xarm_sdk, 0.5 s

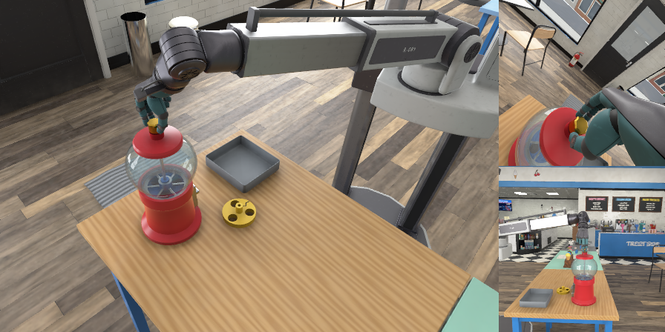R 682 -490 349, 0 1 -100, -27 -96 -1, 27, tips 17 28 121, 24 70 123, 6 70 123, -8 29 67, -17 31 57. Base. Camera 1153 -5 835, -65 -34 -68, -49 87 3
arm.set_servo_cartesian([682.3, -489.9, 349.1, -179.7, 0.1, -15.5])
arm.set_gripper_position(250)
arm.move_thumb(17.3, 27.7, 121.5)
arm.move_index(24.0, 69.9, 122.6)
arm.move_middle(6.5, 70.2, 123.3)
arm.move_ring(-8.2, 28.6, 67.1)
arm.move_little(-16.9, 30.8, 57.4)
base.move(0.0, 0.0, 0.0)

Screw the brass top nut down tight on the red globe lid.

arm.set_servo_cartesian([679.6, -489.2, 350.1, -179.9, -0.4, 50.1])
arm.set_gripper_position(315)
arm.move_thumb(15.2, 23.4, 121.5)
arm.move_index(24.0, 73.1, 122.6)
arm.move_middle(6.4, 73.5, 123.3)
arm.move_ring(-8.2, 29.6, 73.1)
arm.move_little(-17.9, 30.8, 66.4)
base.move(0.1, -0.1, 0.0)
